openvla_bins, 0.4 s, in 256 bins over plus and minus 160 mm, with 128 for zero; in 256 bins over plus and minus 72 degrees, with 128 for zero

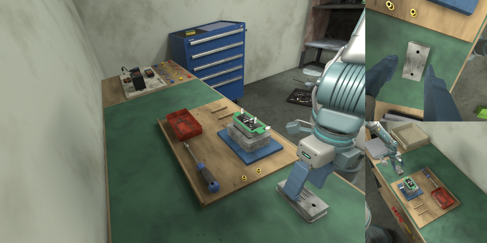R 315 144 437, 17 80 58, 92 -34 21, 62. Base. Camera 1317, -16 -80 -57

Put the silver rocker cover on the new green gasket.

127 127 129 128 128 128 175 128 128 128
